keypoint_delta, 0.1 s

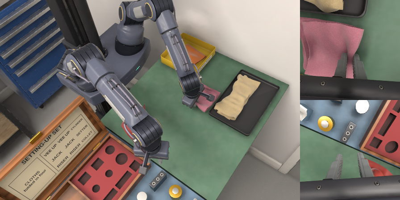R -79 909 351, 0 100 0, -99 0 15, 31. L 100 1075 687, 14 97 18, -59 23 -77, 12. Camera 1091, -9 83 55, 99 10 0

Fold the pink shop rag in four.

R500500500 L502503503505498507497501498
